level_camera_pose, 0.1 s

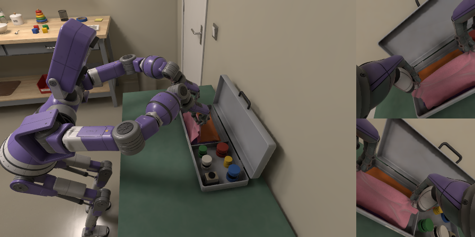R 104 691 803, 4 100 0, 99 -4 17, 0, tips 15 40 123, 24 53 125, 6 55 124, -10 43 56. L 76 693 971, 3 100 1, -99 4 -17, 0, tips 15 -41 123, 23 -52 125, 6 -51 124, -10 -43 56. Base. Camera 1613, 0 64 77, 100 0 0
R526673451504600500599496517000t500500500i500500500m500500500r500500500 L519673493503600501401504483000t500500500i500500500m500500500r500500500 B500500500

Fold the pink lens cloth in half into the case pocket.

R528674451505600501598495517000t501507498i499495498m500497499r500499501 L521674493505600500402505483000t501492497i499505498m501502499
